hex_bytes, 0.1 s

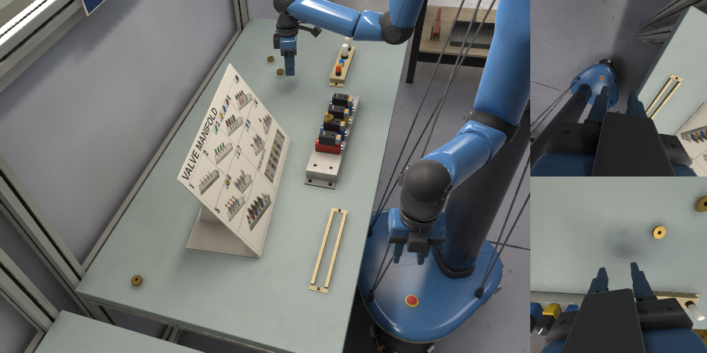R 5 862 1272, 0 100 -1, 4 1 100, 43. L 217 812 513, 0 100 0, -99 0 13, 36. Base. Camera 953, -6 73 68, 100 9 0

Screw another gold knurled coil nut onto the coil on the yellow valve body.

8389158787FD7FA60C8C18008008008008008009E2800800800
